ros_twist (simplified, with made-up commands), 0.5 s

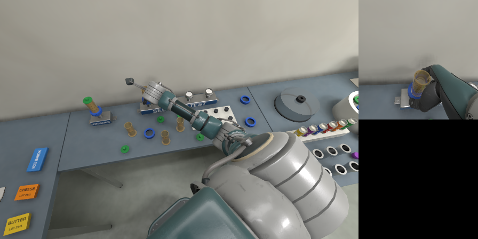R 617 -239 99, 34 28 -90, 62 -78 -1, 46, tips 16 13 124, 24 73 126, 6 76 125, -10 40 63, -21 39 56. Base. Head -38 58. Camera 109 -48 709, 42 -33 -85, -62 -78 0

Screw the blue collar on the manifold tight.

twist: {linear: {x: -0.005, y: -0.002, z: 0.001}, angular: {x: 0.01, y: 0.03, z: -2.09}}
gripper: {position: 0.031}
thumb: {thumb_x: -0.002, thumb_y: 0.000, thumb_z: 0.000}
index: {index_x: -0.001, index_y: 0.002, index_z: 0.000}
middle: {middle_x: 0.001, middle_y: 0.002, middle_z: 0.001}
ring: {ring_x: 0.000, ring_y: 0.001, ring_z: -0.009}
little: {little_x: 0.000, little_y: 0.001, little_z: -0.006}
cmd_vel: {linear: {x: 0.000, y: 0.000}, angular: {z: 0.000}}
head: {pan: 0.00, tilt: 0.00}
